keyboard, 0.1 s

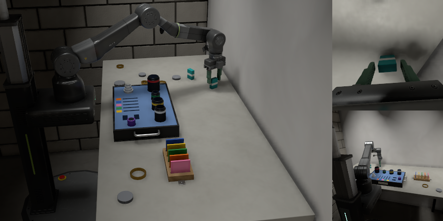R 243 854 1871, 0 100 0, 80 0 60, 59. Base. Camera 903, 0 49 87, 100 1 0

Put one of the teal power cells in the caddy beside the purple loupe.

> x28
